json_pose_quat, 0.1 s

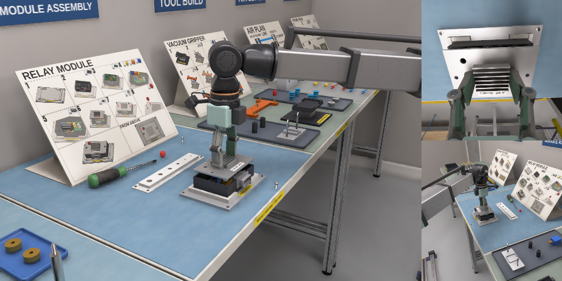R 476 -596 77, 0 0 -100, -100 0 0, 52. Camera 1189 -180 446, -78 -50 -37, -53 85 -1
{"arm": {"position": [0.476, -0.596, 0.077], "rotation": [0.002, -0.706, 0.708, 0.001], "gripper": 0.052}}

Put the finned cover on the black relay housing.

{"arm": {"position": [0.476, -0.596, 0.076], "rotation": [-0.002, -0.706, 0.708, 0.003], "gripper": 0.042}}
